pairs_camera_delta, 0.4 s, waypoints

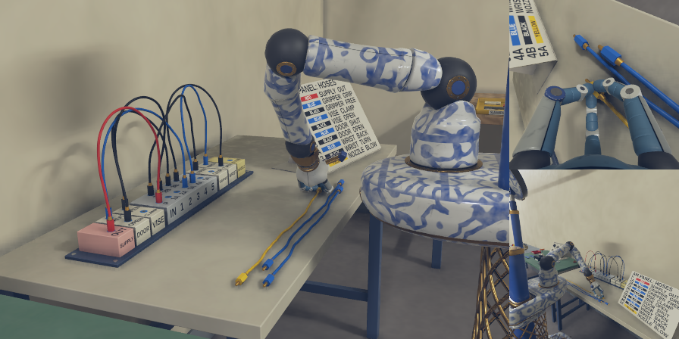R 187 51 1675, 29 46 84, -22 88 -41, 4, tips 0 -8 143, 11 0 144, -11 1 144. Base. Camera 530, -3 -96 -27

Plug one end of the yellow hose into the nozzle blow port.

position x=+0 y=-7 z=-2 rotation rx=-0.3 ry=+0.0 rz=+0.0 grip=+4 thumb thumb_x=+0 thumb_y=+14 thumb_z=-8 index index_x=-25 index_y=-7 index_z=-17 middle middle_x=+25 middle_y=-8 middle_z=-17 | base forward=+0 left=+0 turn_left=+0.0
